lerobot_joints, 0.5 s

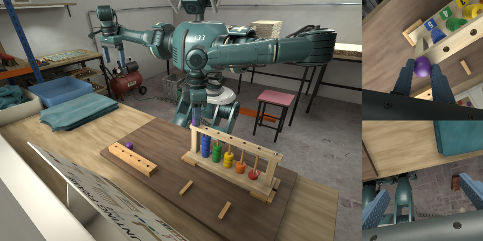R joints 120 82 -90 131 -66 110 -127, 286 -321 282, 0 0 -100, 0 -100 0, 110. L joints 113 57 -108 124 -79 84 16, 371 216 181, 1 0 -100, 74 67 0, 26. Torso joints 333. Base. Camera 848 534 530, -66 -53 -52, -61 79 -3
{"right_j1.pos": 120.5, "right_j2.pos": 82.0, "right_j3.pos": -89.5, "right_j4.pos": 130.8, "right_j5.pos": -65.7, "right_j6.pos": 109.9, "right_j7.pos": -126.9, "right_grip.pos": 100, "left_j1.pos": 113.2, "left_j2.pos": 56.8, "left_j3.pos": -108.3, "left_j4.pos": 123.9, "left_j5.pos": -79.1, "left_j6.pos": 84.0, "left_j7.pos": 16.4, "left_grip.pos": 24, "t1.pos": 333.1, "forward.pos": 0.0, "left.pos": 0.0, "turn_left.pos": 0.0}

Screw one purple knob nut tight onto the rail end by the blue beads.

{"right_j1.pos": 120.3, "right_j2.pos": 82.1, "right_j3.pos": -89.6, "right_j4.pos": 131.0, "right_j5.pos": -65.9, "right_j6.pos": 109.7, "right_j7.pos": -126.9, "right_grip.pos": 100, "left_j1.pos": 111.0, "left_j2.pos": 57.1, "left_j3.pos": -106.0, "left_j4.pos": 123.7, "left_j5.pos": -79.9, "left_j6.pos": 85.2, "left_j7.pos": -24.3, "left_grip.pos": 15, "t1.pos": 334.2, "forward.pos": 0.0, "left.pos": 0.0, "turn_left.pos": 0.0}
